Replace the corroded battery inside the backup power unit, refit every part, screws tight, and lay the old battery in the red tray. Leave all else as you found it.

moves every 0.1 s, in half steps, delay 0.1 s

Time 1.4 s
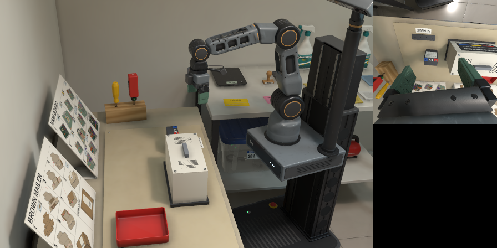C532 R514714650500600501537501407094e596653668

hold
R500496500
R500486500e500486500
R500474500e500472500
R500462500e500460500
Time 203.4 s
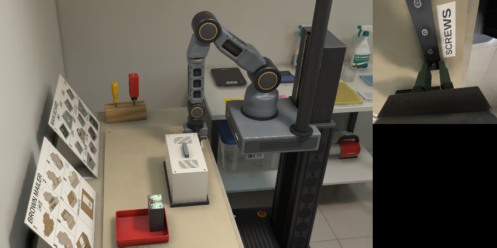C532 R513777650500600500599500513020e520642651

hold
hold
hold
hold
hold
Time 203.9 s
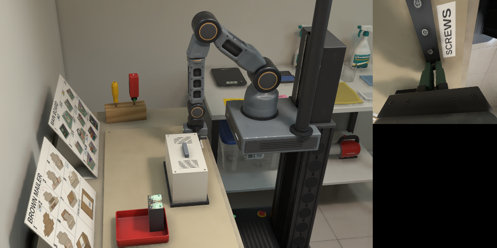C532 R513777650500600500599500513008e520642651

hold
R500494500
R500482500
R500460497
R500434492
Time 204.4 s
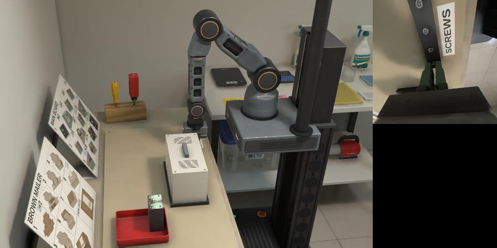C532 R513773650500600500599500513008e523638651

R500410483
R502396473
R499392465
R499392462
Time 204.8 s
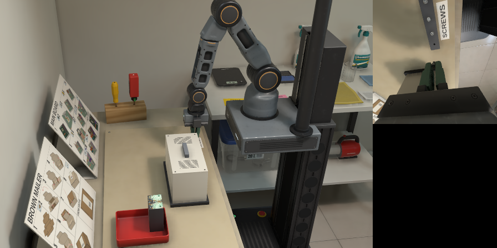C532 R513755646499600500599501513008e538627651

R499408450
R498432432
R496460418
R496484415
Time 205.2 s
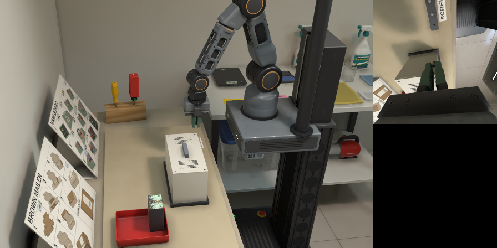C532 R513737633499600501599501513008e558617650

R497500433
R498510460
R499512482
R500508492
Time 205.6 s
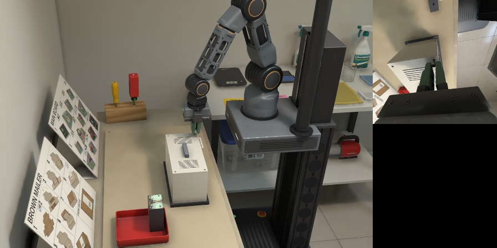C532 R512738623499600501599500513008e556619646

hold
hold
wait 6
R499504501
R497506503
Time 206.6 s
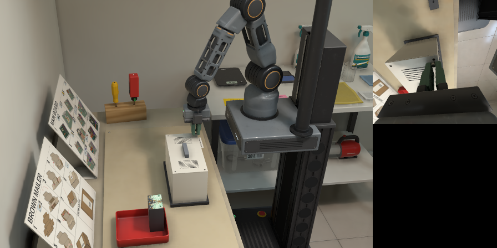C532 R512739623499600500599500513008e555619646

R499506501
R500508500
R500512500
R500514500
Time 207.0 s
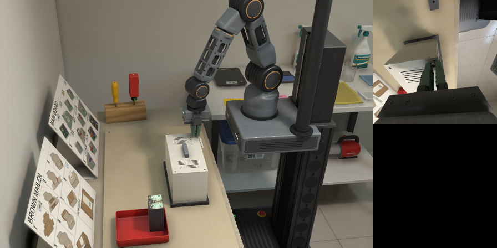C532 R512741623500600500599500513008e554620645

hold
hold
hold
R500500500499500499512
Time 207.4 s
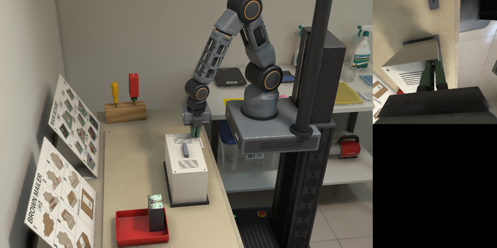C532 R512742623500600500599500513008e553620644

hold
R499500501500500500500
hold
R500500500
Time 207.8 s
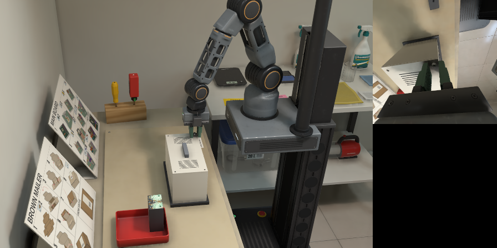C532 R512742623500600500599500513020e553620644

hold
R500498500
R500488500
R501474501
R501458510
R500452523
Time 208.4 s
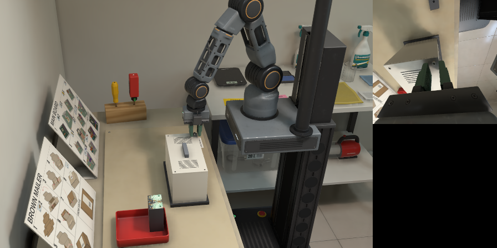C532 R512739623500600500599500513020e555619645

R499470548
R500498569
R500536578
R500566575
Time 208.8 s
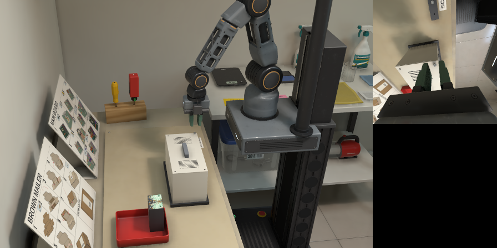C532 R512734634500600500599500513020e560617652

R500588572
R499594571
R499596568
R499596565
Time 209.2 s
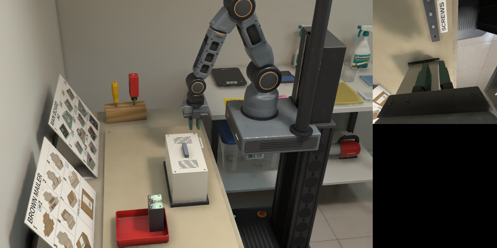C532 R512749647500600500599500513020e546622653

R501590550
R501582533
R501560516
R500538506
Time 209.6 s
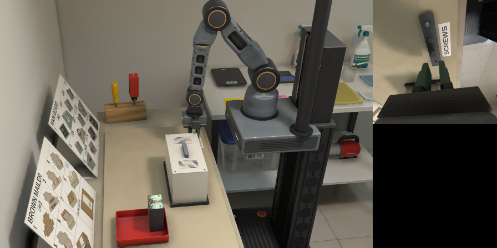C532 R512769657500600500599500513020e525636658

R501518501
hold
hold
R500500500
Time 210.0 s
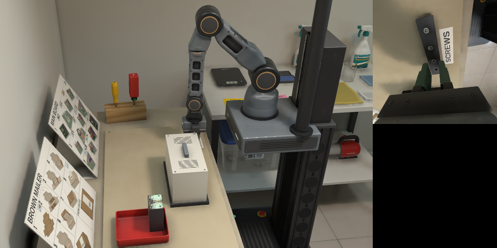C532 R513773658500600500599500513020e523638658

hold
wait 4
R500508500
R500516500
R500516497
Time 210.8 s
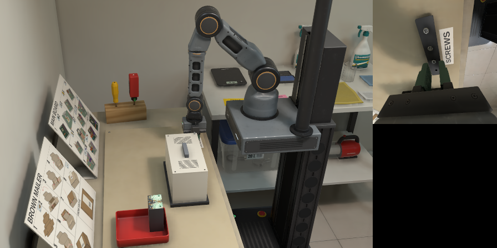C532 R513774658500600500599500513020e522639658

R501512499
R500510500
hold
R499502501500500500500
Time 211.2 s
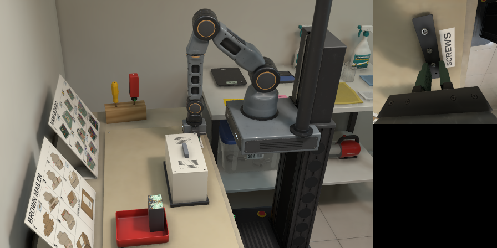C532 R513776658500600500599500513020e520642657

R500500500
R500500500500500500480
hold
hold
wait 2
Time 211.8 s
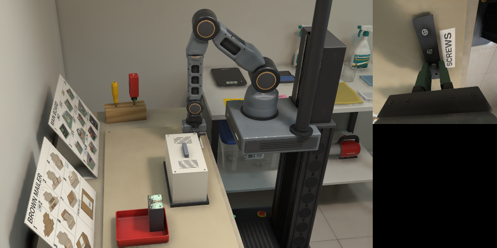C532 R513776658500600500599500514017e520642657

hold
hold
hold
R500494500
R500484500
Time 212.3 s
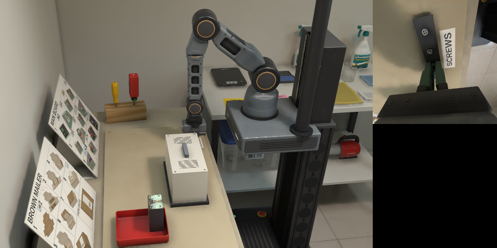C532 R513776658500600500599500514008e520642657

R500462494
R502438487
R503418475
R503406460
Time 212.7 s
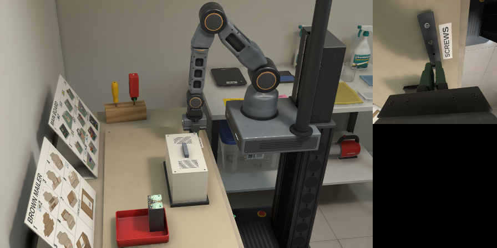C532 R513764655500600500599500513008e530631656

R505400451
R507400444
R505408436
R505418425
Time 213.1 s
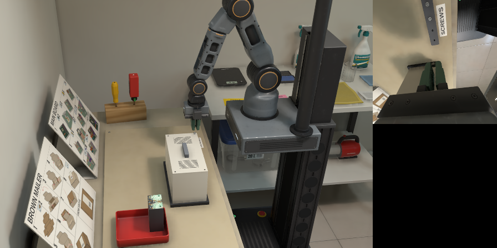C532 R514744644500600501599500514008e553619652

R506432411
R509450400
R509470391
R509486388
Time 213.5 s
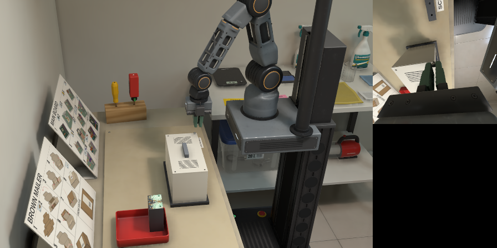C532 R515733624499600501599500513008e562617649

R509494383
R509500383496500499500
R509502383
R509502383
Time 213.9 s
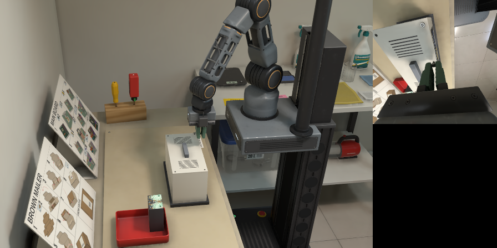C532 R517732601500600500599500513008e559619639

R509502386
R509502386
R507502390
R509502403
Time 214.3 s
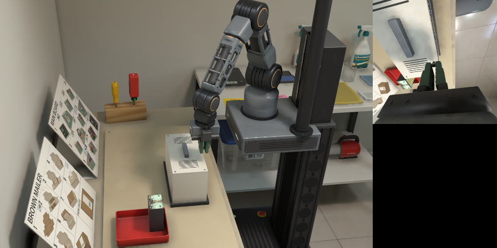C532 R518732577500600500599500513008e556624627

R507508424
R504522452
R502530476
R500530492
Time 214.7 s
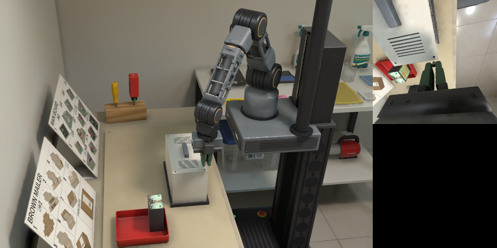C532 R519735567500600500599500513008e555628621

R500522497
hold
hold
hold
